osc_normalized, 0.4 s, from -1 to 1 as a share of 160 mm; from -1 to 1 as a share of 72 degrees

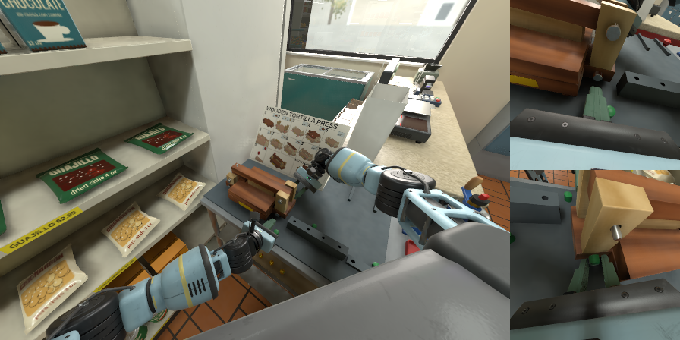R 541 -308 856, -14 71 -69, 72 55 42, 25. L 448 -185 850, 55 -72 -42, -79 -61 0, 0. Base. Head -17 41. Camera 130 -24 1421, 72 -21 -66, -28 -96 0

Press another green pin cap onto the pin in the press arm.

[-0.045, -0.105, 0.167, -0.014, 0.102, -0.074, 0.55, 0.000, 0.000, 0.000, 0.000, 0.000, 0.000, 1.00, 0.000, 0.000, 0.000, 0.000, 0.000]
